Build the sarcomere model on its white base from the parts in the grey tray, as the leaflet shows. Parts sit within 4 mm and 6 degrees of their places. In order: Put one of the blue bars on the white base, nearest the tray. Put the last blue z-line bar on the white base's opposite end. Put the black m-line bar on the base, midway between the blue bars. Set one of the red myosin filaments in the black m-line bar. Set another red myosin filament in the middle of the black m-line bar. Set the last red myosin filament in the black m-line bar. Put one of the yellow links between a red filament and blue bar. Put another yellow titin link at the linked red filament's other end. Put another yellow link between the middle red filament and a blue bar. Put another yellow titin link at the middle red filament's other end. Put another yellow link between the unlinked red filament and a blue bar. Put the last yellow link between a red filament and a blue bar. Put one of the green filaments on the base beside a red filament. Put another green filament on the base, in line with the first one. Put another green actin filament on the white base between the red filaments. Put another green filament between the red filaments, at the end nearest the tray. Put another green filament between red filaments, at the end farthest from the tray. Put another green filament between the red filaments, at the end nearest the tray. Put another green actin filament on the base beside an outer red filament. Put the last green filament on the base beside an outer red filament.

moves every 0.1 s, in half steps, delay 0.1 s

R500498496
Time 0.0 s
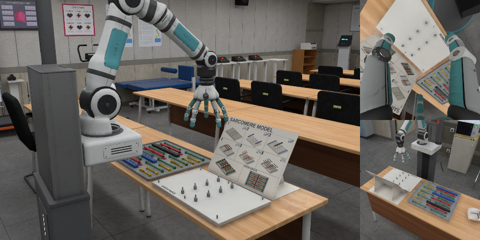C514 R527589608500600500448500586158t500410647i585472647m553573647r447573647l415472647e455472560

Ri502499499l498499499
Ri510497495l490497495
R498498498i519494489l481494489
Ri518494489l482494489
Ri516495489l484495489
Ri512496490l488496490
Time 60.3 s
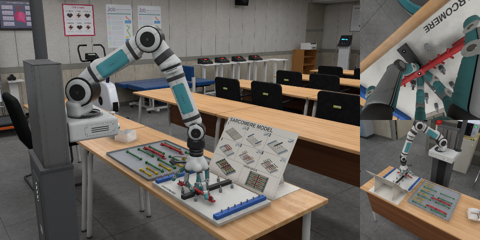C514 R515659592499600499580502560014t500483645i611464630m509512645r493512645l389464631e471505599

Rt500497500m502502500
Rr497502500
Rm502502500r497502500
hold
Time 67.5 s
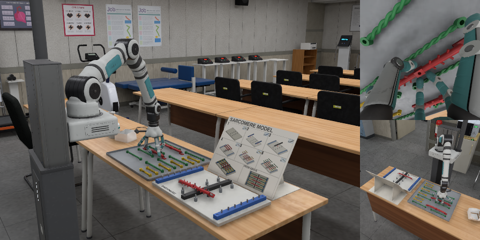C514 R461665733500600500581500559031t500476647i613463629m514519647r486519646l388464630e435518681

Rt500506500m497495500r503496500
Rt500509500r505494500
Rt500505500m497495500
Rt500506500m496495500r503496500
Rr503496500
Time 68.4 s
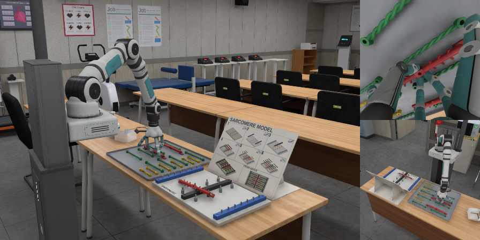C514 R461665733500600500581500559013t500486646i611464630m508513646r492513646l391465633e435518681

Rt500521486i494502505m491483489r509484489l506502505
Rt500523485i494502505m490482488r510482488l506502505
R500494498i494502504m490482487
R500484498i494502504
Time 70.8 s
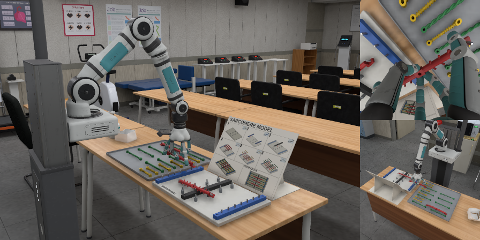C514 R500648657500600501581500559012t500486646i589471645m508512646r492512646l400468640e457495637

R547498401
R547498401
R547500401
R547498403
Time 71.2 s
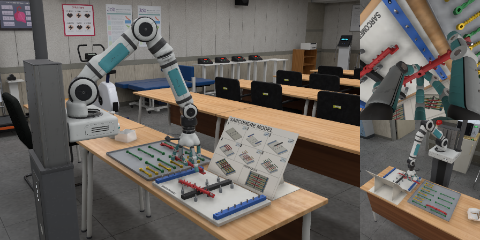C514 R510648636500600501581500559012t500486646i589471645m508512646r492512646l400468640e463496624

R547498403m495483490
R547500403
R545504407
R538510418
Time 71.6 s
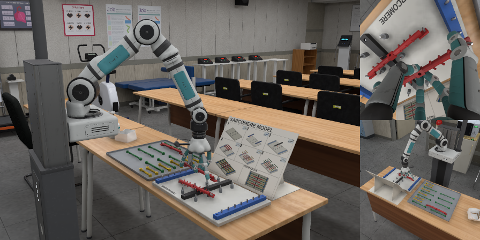C514 R521649616500600501581500559012t500486646i589471645m508512646r492512646l400468640e467499613

R530516433
R518522458
R508526481
R501518494
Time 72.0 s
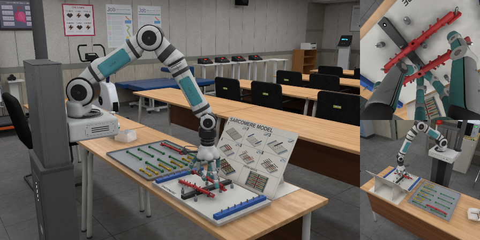C514 R528652602500600501581500559012t500486646i589471645m508512646r492512646l400468640e471505605

hold
hold
Rm496483490r504483490
hold
hold
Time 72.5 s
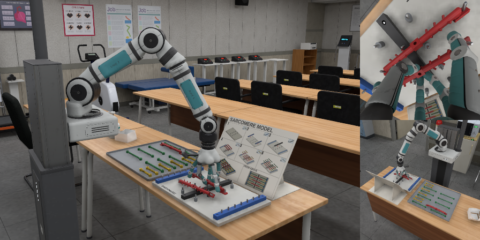C514 R529655601500600500581500559012t500486646i589471645m508512646r492512646l400468640e473507604

R498498502
hold
R498498502
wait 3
Ri514495491r504482490l493498494
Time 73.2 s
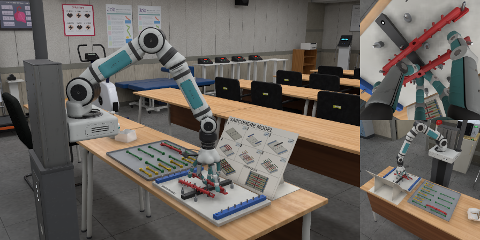C514 R529655601500600500581500559012t500486646i589471645m508512646r492512646l400468640e473507605

Ri516495490
Ri516495490
Ri513496490m497483491l493497493
Rl494498494
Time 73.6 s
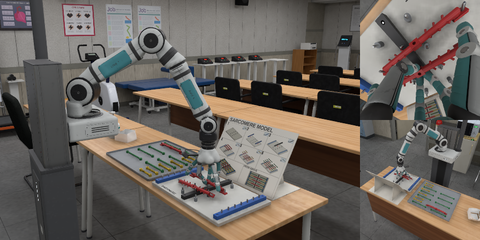C514 R529655601500600500581500559012t500486646i605466635m508512646r491512646l394466635e473507605

hold
hold
hold
hold
R498502502496500502500
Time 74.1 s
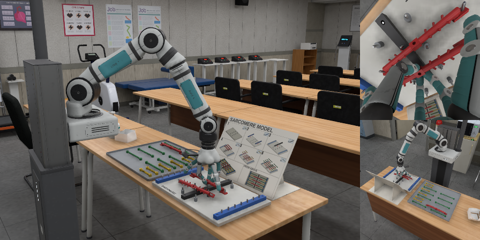C514 R529655601500600500581500559013t500486646i611464630m509512646r492512646l389464629e473507605

R500506502492500505500
R500510502
R500512500
R498516500
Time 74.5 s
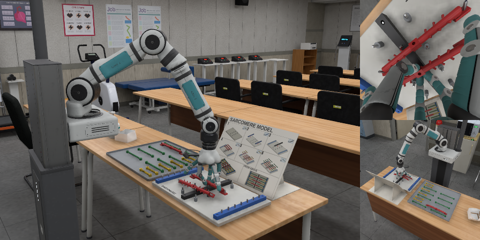C514 R529656602498600497581504559013t500486646i611464630m509512646r492512646l389464629e474508606

R498518498
R498510500
hold
hold
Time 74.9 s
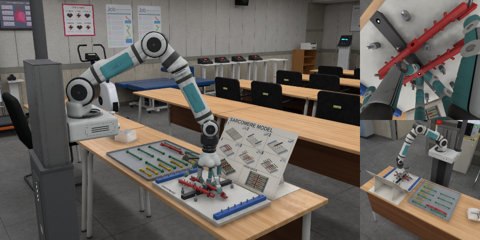C514 R529659602498600497581504559012t500486646i611464630m509511646r492511646l389464629e475511606

hold
Rt500512494m498492496r503491496
R498502498t500501500m500499500r500499500
Rt500499500m500501500r499500500
Rm501500500r499500500
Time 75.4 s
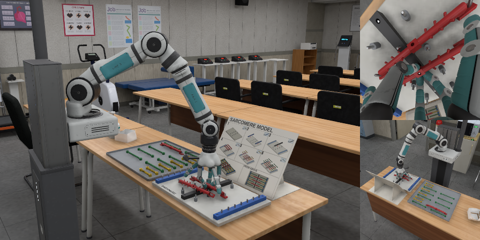C514 R529659602498600497581504559013t500485647i611464630m509512646r492512646l389464629e475511606

Rt500499499m501501499r499501499
Rm501501500
Rt500497500m503503500r497503500
Rt500496500r497503500
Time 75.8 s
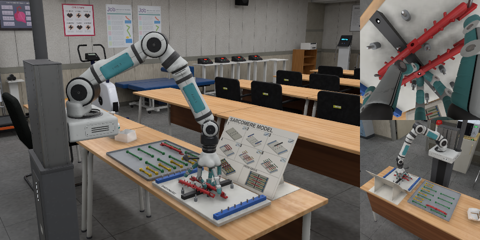C514 R529659602498600497581504559016t500483646i611464630m509513645r491513645l389464629e475511606

Rm504504501r496503501
Rt500496501
hold
hold
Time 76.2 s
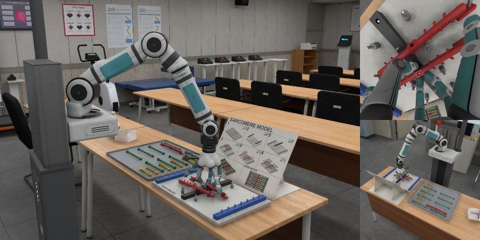C514 R529659602498600497581504559022t500480646i611464630m511515645r489515645l389464629e475511606

R498486500t500501500i502500499l499500500
R496470504t500505498i501500500m499499500r501499500l500500501
R491456527t500509495i498501503m496495497r504495497l503501503
R483456552t500499501i500500501m500500501r500501501l499500500
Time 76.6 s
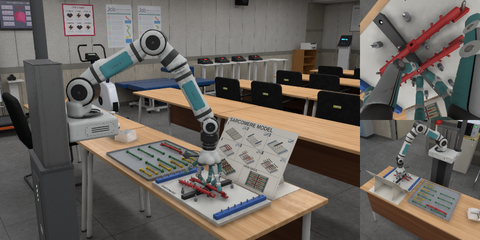C514 R529655602498600497581504559021t500482645i613464629m512516645r488515646l388464629e474509606

R477468579
R473484595t500494503l498499498
R470494603i501499498m501502501
R470496603502500500500i502499498
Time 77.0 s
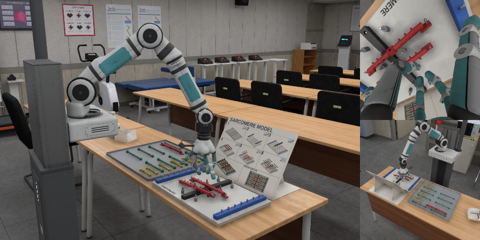C514 R524650620498600496581504559024t500480647i611464631m512516646r488516646l387464629e470502615

R468498604i503499497
R470498603
R470500603502500498500i502499498
R472500603
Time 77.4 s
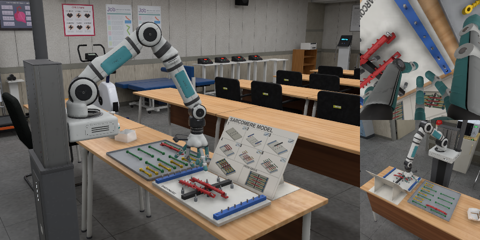C514 R517650642498600497581503559025t500480646i612464630m512516647r488517647l387463629e466501627

R472498603
R472498603
R469498601
R469498601504500500500
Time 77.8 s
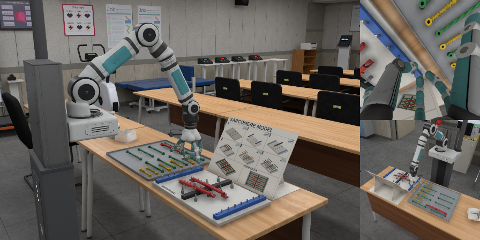C514 R511650665499600497581502559025t500480646i613463629m512517647r488517647l387463629e462502640

R469498601
R471498601
R472498603
R472498603
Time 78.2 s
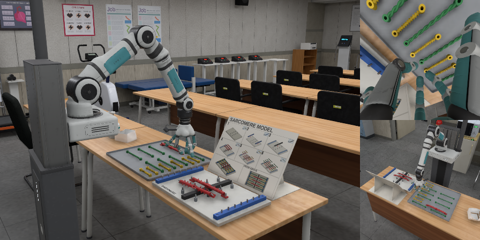C514 R504650687500600498581501559025t500480646i613463629m512517647r488517647l387463629e457504651

R471498601
R471498601502500500500
R469498601
R471498601
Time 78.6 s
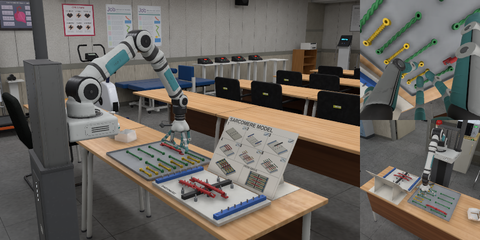C514 R497650709500600498581501558025t500480646i613463629m512517647r488517647l387463629e453508662

R471498601502500500500
R471498601
R471500601504500500500
R471506599
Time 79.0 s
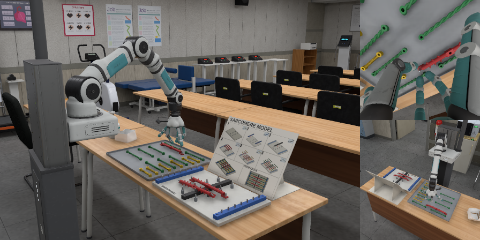C514 R491650731500600499581501558025t500480646i613463629m512517647r488517647l387463629e448516672

R474516587
R479526570
R486534546
R494534523
